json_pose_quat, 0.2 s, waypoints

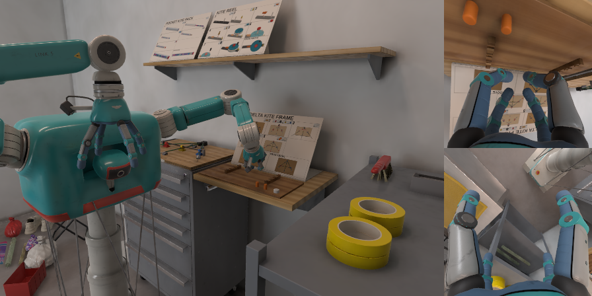R 394 -144 269, 0 0 -100, 0 100 0, 126, tips 0 -73 123, 72 0 123, 0 72 123, -72 0 123. L 358 498 92, -23 64 -73, -50 -72 -48, 24, tips 0 19 123, 19 0 123, 0 -19 123, -19 0 123. Base. Camera 952 -454 431, -62 75 -24, 77 63 0
{"right": {"position": [0.394, -0.144, 0.269], "rotation": [0.001, 0.000, -1.000, 0.000], "gripper": 0.126, "thumb": [0.000, -0.073, 0.123], "index": [0.072, 0.000, 0.123], "middle": [0.000, 0.072, 0.123], "ring": [-0.072, 0.000, 0.123]}, "left": {"position": [0.358, 0.498, 0.092], "rotation": [0.310, -0.906, 0.207, 0.199], "gripper": 0.024, "thumb": [0.000, 0.019, 0.123], "index": [0.019, 0.000, 0.123], "middle": [0.000, -0.019, 0.123], "ring": [-0.019, 0.000, 0.123]}, "base": [0.000, 0.000, 0.000]}

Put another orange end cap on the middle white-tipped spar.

{"right": {"position": [0.395, -0.143, 0.269]}, "left": {"position": [0.358, 0.499, 0.092], "rotation": [0.310, -0.907, 0.208, 0.198], "gripper": 0.025, "ring": [-0.019, 0.000, 0.122]}, "base": [0.003, 0.002, -0.040]}
